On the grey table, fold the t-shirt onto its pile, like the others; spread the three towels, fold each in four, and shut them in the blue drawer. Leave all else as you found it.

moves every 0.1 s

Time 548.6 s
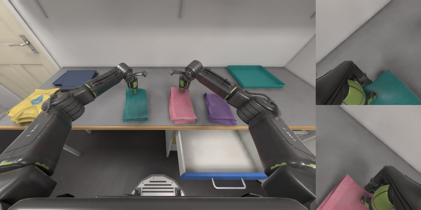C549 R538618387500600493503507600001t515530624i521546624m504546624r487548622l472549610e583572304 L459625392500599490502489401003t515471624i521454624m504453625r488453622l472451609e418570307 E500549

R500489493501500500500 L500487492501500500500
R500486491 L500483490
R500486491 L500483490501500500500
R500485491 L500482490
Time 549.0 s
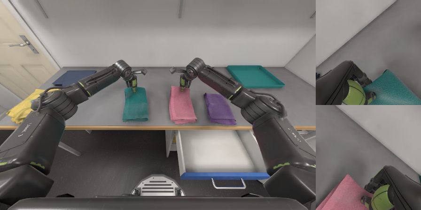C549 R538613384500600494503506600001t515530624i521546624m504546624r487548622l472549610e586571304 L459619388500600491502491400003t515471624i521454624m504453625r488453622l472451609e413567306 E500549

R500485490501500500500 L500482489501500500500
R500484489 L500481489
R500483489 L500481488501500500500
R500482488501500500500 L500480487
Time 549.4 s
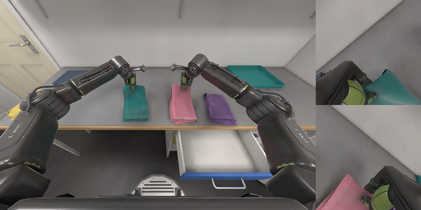C549 R538606379500600495503505600001t515530624i521546624m504546624r487548622l472549610e589569302 L459611384500600493502493400003t515471624i521454624m504453625r488453622l472451609e408565305 E500549

R500482488 L500479486501500500500
R500481487 L500477485
R500480486501500500500 L500477485501501500500
R500479485 L500477484501501500500e491490496
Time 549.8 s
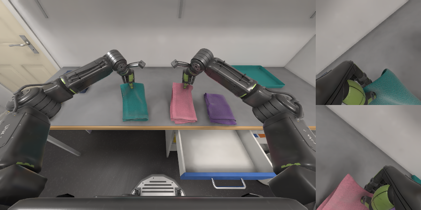C549 R538598374500600497503503600001t515530624i521546624m504546624r487548622l472549610e593567301 L459601378500600495501495400003t515471624i521453624m504453625r488453622l472451609e404561303 E500549

R500479484 L501476482501500500500e491488496
R499478483500500500500 L500475481501500500500
R500477483501500500500 L500475480501500500500
R500476483e506488498 L500474480501500500500
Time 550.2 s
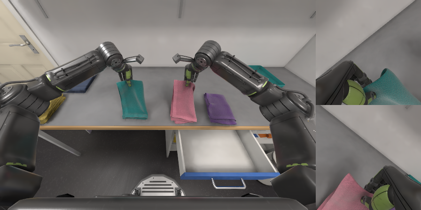C549 R538588367500600498504502600001t515530624i521546624m504546624r487548622l472549610e596564300 L459591370500600498502498400003t515471624i521453624m504453625r488453622l472451609e399557301 E500549

R500477482501500500500 L501474480501500500500
R500477482 L500474480501500500500
R500476483 L500474480501500500500
R501474484500498499500 L499472482501501500500
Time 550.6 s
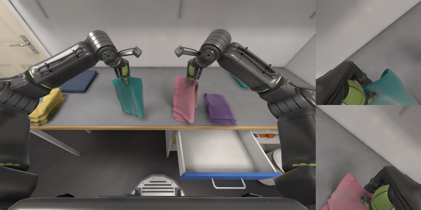C549 R538578360500600499503501600000t515530624i521546624m504546624r487548622l472549610e598559299 L459580362500600500502500400003t515471624i521453624m504453625r488453622l472451609e396552299 E500549

R501474485501497500500 L499471483500503500500
R501476486500496500500 L498472484500503500500
R501479486500494500500 L498477485500504500500
R501487485500490500500 L497485487500507500500e492492493
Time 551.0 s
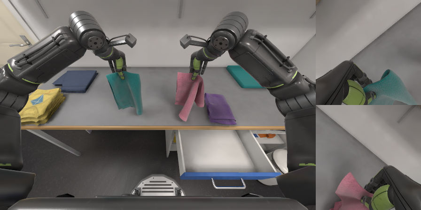C549 R538569354500600500495500600000t515531624i521546624m504546624r487548622l472549610e600555298 L459569356500600501496501400003t515471624i521453624m504453625r488453622l472451609e394548297 E500549

R501495484500486500500 L496494487499510500500
R502498484500483500500 L496498487500511500500
R502499484500481500500 L496500488500512500500
R502499483500481500500 L495499488500513500500
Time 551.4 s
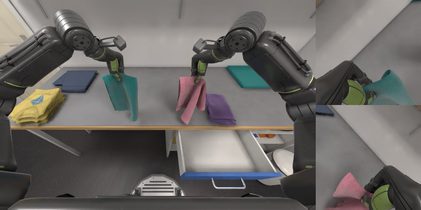C549 R539569348500600500469500595000t516531624i521546624m504546624r487548622l472549610e605556294 L457569351500600500478500402003t516471624i521453625m504453625r488453622l472451609e389548293 E500549

R501499482500482500500 L495499488500513500500
R501500482499482500500 L494499488500512500500
R501499482499482500500 L494499488500512500500
R502500482500482500500 L494499489500512500500
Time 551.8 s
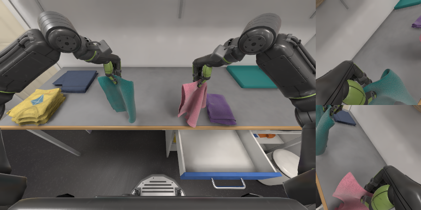C549 R539569340500600500444500583000t516531624i521546624m504545624r487548622l472549610e610558289 L454569346500600500460500408003t516471624i521453625m504453625r488453622l472451609e384550288 E500549

R502500482500482500500e510501489 L494498489500512500500
R502500482500482500500 L493499489500511500500
R502500482500483500500 L493499490500511500500
R501501481500483500500 L493499490499511500500
